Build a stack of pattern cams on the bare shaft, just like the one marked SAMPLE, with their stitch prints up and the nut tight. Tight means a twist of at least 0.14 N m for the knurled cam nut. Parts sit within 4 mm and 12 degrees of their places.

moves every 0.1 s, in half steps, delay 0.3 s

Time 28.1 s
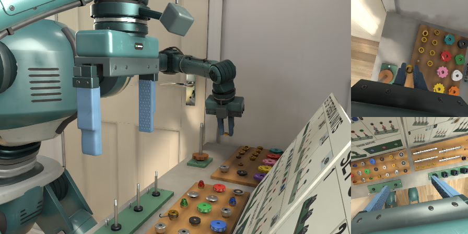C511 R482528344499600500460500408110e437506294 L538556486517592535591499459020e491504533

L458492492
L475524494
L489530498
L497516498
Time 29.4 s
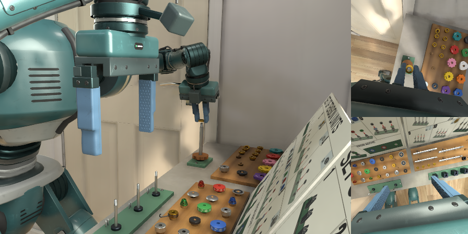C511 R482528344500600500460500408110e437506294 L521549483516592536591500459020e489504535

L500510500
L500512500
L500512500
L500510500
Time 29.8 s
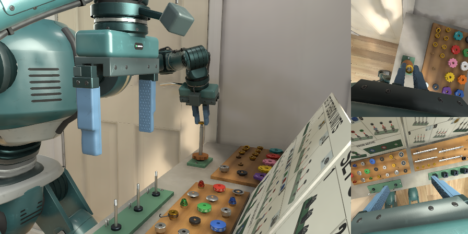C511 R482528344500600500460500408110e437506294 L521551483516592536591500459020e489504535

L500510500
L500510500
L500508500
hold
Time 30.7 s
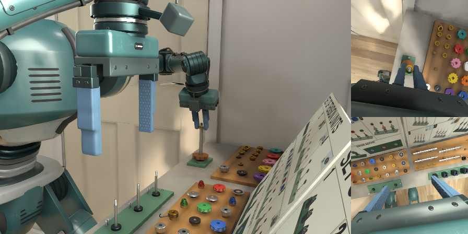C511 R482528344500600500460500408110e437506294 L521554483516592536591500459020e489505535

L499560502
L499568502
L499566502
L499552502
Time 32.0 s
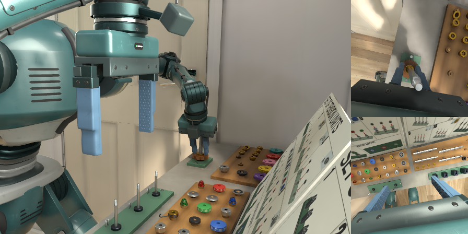C511 R482528344500600500460500408110e437506294 L521575483516592536591500459029e491507533

L501398498
L503388499
L506396501500498500527
L526434504502490501500
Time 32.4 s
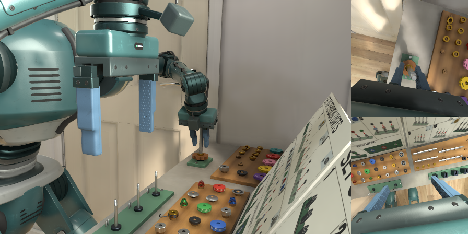C511 R482528344500600500460500408110e437506294 L521563483516592536591500459029e489506535

L549476505502482501500
L578512507502474501500
L599534508500466500500e543484466
L610544510500462500500e550484458
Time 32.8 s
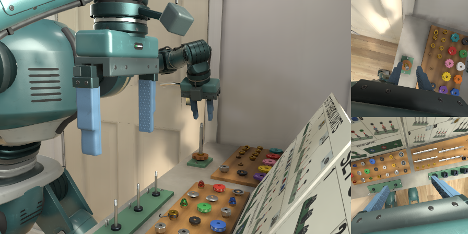C511 R482528344500600500460500408110e437506294 L525545483514592536593500463046e491503533

L614544510501462498500e554492451
L611546511501464498500
L612546509501464498500
L612544509501464498500
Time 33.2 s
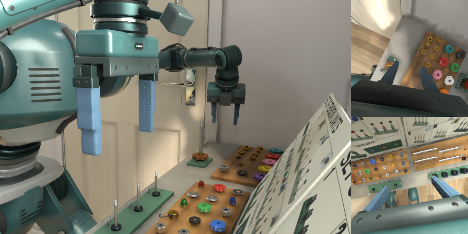C511 R482528344500600500460500408110e437506294 L545552485504592539599501487056e502501524

L611544508500464496500
L595552507500470496500
L572556505501476498500
L543546503501486498500
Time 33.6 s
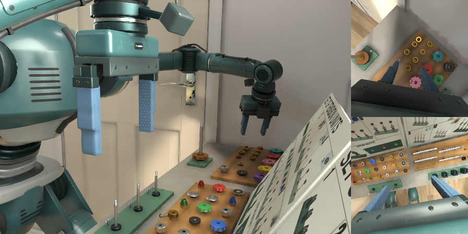C511 R482528344500600500460500408110e437506294 L571563488492592538598501518056e514503509

L519528500
L504514500
L500508500
hold
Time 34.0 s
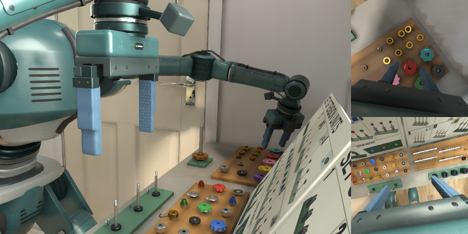C511 R482528344500600500460500408110e437506294 L581572488488592537596501529056e520508498

hold
hold
L500512500
L500524500
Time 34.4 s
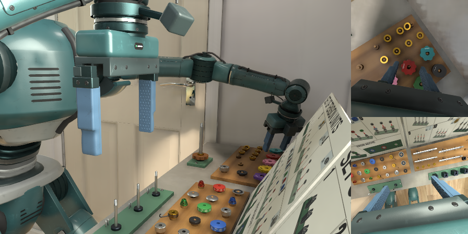C511 R482528344500600500460500408110e437506294 L581573488488592537596500529056e520508498

L500532500e501506494
L500530500
L498518499
hold
hold
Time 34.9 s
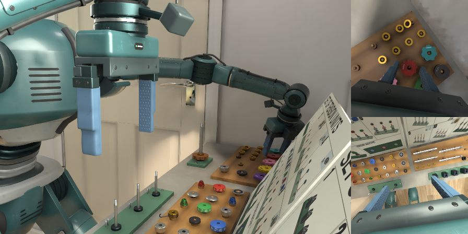C511 R482528344499600500460500408110e437506294 L581578488488592538596500529056e521510497

L500500500500502500475
hold
hold
hold
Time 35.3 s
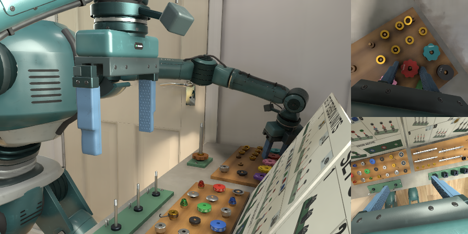C511 R482528344500600500460500408110e437506294 L581579488489592538596500528050e521510497

hold
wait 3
L497476501
L490454501500502500500
L463440495498512499500
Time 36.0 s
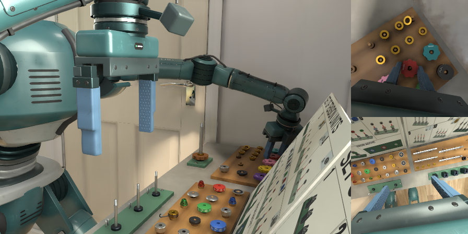C511 R482528344500600500460500408110e437506294 L581579488489592538596500528042e521510497

L433442493500522500500
L408440492499530502500
L394440492499534502500
L385440491499538502500
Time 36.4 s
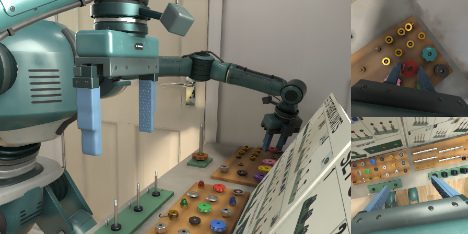C511 R482528344499600500460500408110e437506294 L574568488493592538598499520042e516505507

L383440490501538503500e439486568
L383440488501538503500
L383440488501538503500
L386446490501536503500
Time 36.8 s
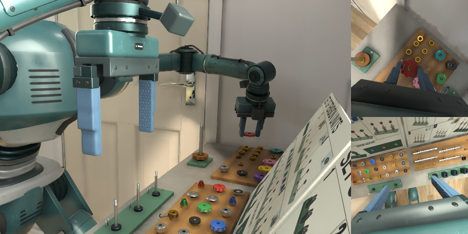C511 R482528344499600500460500408110e437506294 L554557486503592539600499496042e503502524

L395452491501534503500
L420484492501526503500
L451524495501516503500
L478536498500508504500
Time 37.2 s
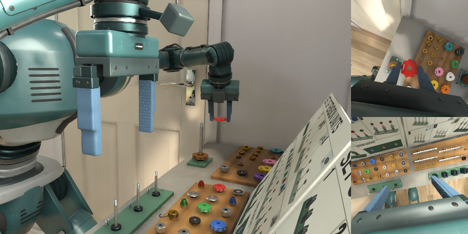C511 R482528344499600500460500408110e437506294 L527544483514592537594499467042e492502532

L494522499
L498506499
hold
hold
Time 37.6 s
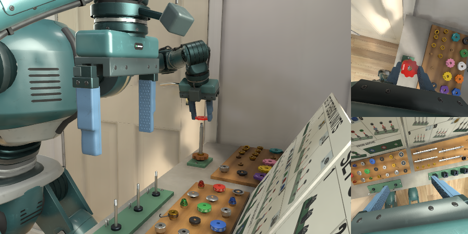C511 R482528344499600500460500408110e437506294 L521548482515592536591500460042e489504534

hold
L500502500
L500504500501498498500
L500506500
L501508498500500500500
L500510500
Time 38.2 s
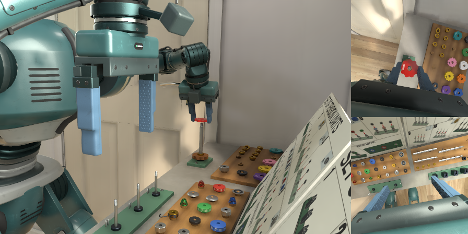C511 R482528344500600500460500408110e437506294 L521549482515592536592500460042e489504534

L500510500
L500510500
L500512500
L500512500
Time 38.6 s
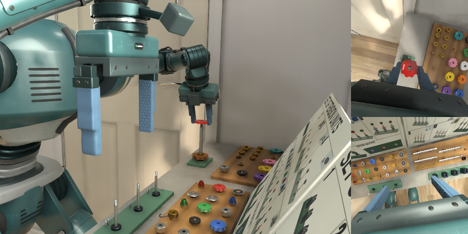C511 R482528344500600500460500408110e437506294 L521551482515592536592500460042e489504534

L500510500
L500510500
L500510500
L500508500
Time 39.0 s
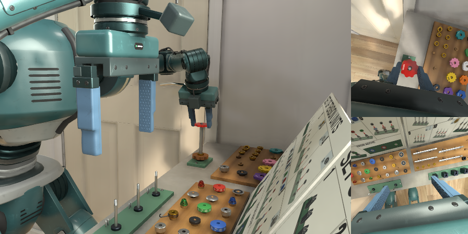C511 R482528344500600500460500408110e437506294 L521553482516592536592500460042e489505534

hold
hold
L500510500
L500526500
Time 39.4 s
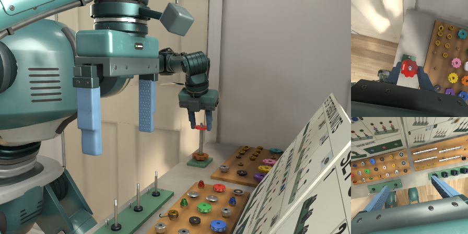C511 R482528344500600500460500408110e437506294 L521555482515592536592500460042e489505534

L499546502
L499558502
L500564500
L499564502
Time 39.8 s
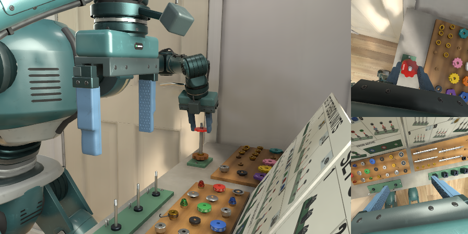C511 R482528344500600500460500408110e437506294 L521559482516592536592500460042e490506534

L497552501
L497536501500500500514
L499518502500500500509
hold
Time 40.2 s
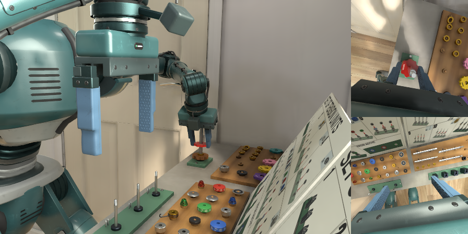C511 R482528344500600500460500408110e437506294 L521573482516592536592500460042e491508533

hold
hold
hold
L500476500
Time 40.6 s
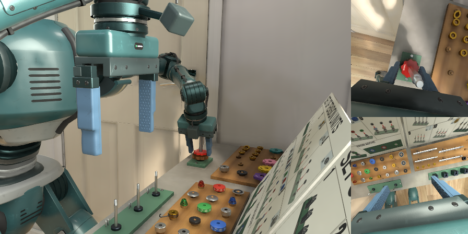C511 R482528344500600500460500408110e437506294 L521575482516592536592500460051e491508533

L501448498
L501414498
L501388498
L503386502
L510404506502500501483
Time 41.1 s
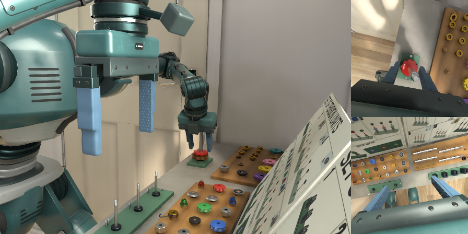C511 R482528344500600500460500408110e437506294 L521565482516592536592500460051e490507534

L533454516
L558504525500500500500
L583542538
L597558545
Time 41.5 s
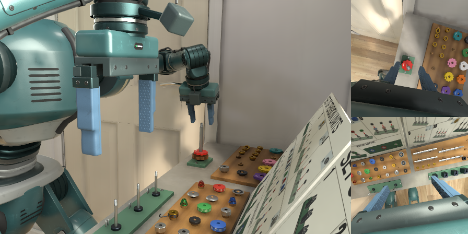C511 R482528344500600500460500408110e437506294 L522546483516592536592500460040e489504534

L605566547
L603570546
L591574543
L572574536
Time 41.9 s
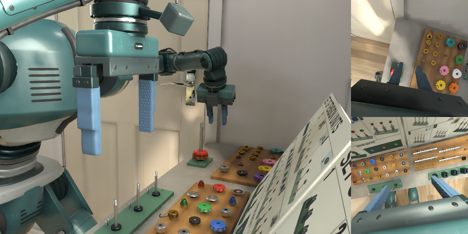C511 R482528344500600500460500408110e437506294 L540555491515592535592500460034e490506534

L542556519
L517534506
L504516500
hold
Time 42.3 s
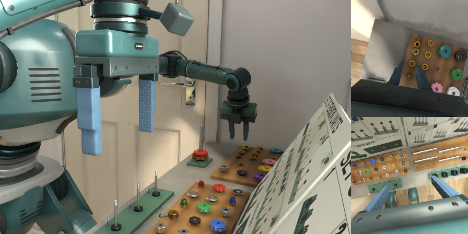C511 R482528344500600500460500408110e437506294 L557569499515592536592501460034e495507530

hold
L498502499
hold
hold
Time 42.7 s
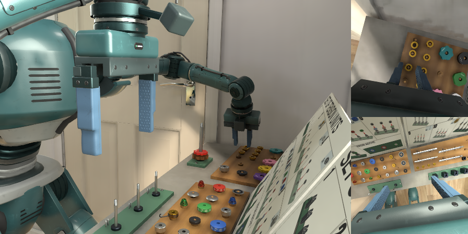C511 R482528344500600500460500408110e437506294 L558572500516592536592500460034e495508530

L500512500
L499524502
L501532503
L502530501
L500518500
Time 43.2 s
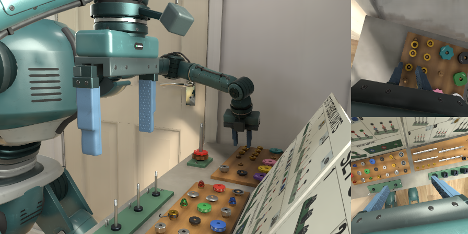C511 R482528344500600500460500408110e437506294 L558575500516592536592500460034e496508530

hold
hold
L500500500500500500475
hold
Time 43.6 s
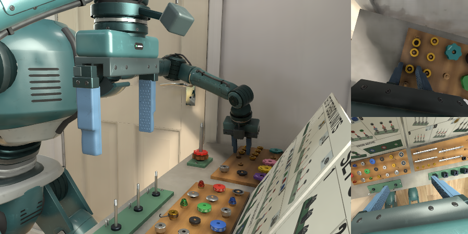C511 R482528344500600500460500408110e437506294 L558579500516592536592500460034e496509530

hold
hold
hold
hold
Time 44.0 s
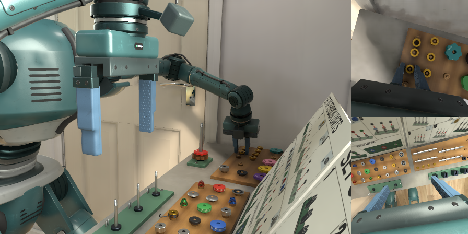C511 R482528344500600500460500408110e437506294 L558579500516592536592500460021e496509530

L498480499
L493458496
L471438486
L443428474
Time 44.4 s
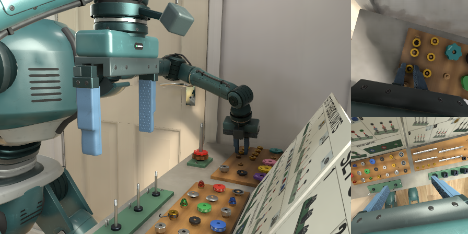C511 R482528344499600500460500408110e437506294 L558578500516592536592500460021e496509530

L422426465
L411428461
L408430459
L410432460
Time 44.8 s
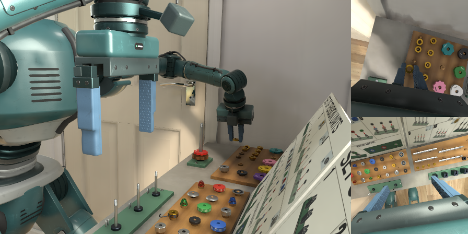C511 R482528344499600500460500408110e437506294 L545562494517592536591499460021e491507533

L415436463
L424448467
L447478476
L468508487
